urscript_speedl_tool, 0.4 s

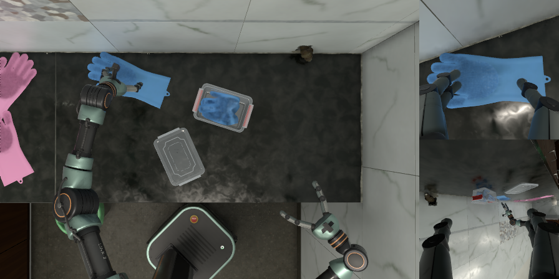R 316 1025 -200, -63 37 69, -74 0 -67, 126, tips 0 -76 146, 12 74 147, -12 73 147. L -299 1123 228, 12 90 43, 93 5 -37, 100, tips 0 59 146, 12 -58 147, -12 -58 147. Camera 1198, 1 100 0, 100 -1 0

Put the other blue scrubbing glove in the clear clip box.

speedl(in_tool([0.000, 0.000, 0.000, 0.00, 0.00, 0.00]), a=5) # right
rq_move(0) # right
set_thumb([0.000, 0.000, 0.000]) # right
set_index([0.000, 0.000, 0.000]) # right
set_middle([0.000, 0.000, 0.000]) # right
speedl(in_tool([-0.012, -0.030, 0.016, -0.01, 0.02, -0.01]), a=5) # left
rq_move(53) # left
set_thumb([0.000, 0.000, 0.000]) # left
set_index([0.000, 0.000, 0.000]) # left
set_middle([0.000, 0.000, 0.000]) # left
